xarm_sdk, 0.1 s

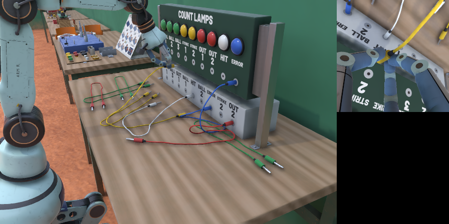R 507 8 189, 41 -1 -91, -8 100 -5, 6, tips 0 -21 145, -2 1 144, -10 0 148. Base. Camera 113 -923 473, 35 83 -43, 91 -41 -3
arm.set_servo_cartesian([507.5, 7.6, 188.7, -176.8, 24.3, -174.1])
arm.set_gripper_position(34)
arm.move_thumb(0.0, -21.0, 144.7)
arm.move_index(-1.6, 1.1, 144.3)
arm.move_middle(-9.6, -0.4, 148.2)
base.move(0.0, 0.0, 0.0)

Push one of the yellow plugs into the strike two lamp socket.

arm.set_servo_cartesian([507.1, 7.3, 188.8, -176.8, 24.4, -174.1])
arm.set_gripper_position(204)
arm.move_thumb(0.0, 5.3, 130.5)
arm.move_index(-30.7, -18.0, 113.2)
arm.move_middle(29.6, -17.5, 112.0)
base.move(-0.1, 0.0, 0.0)
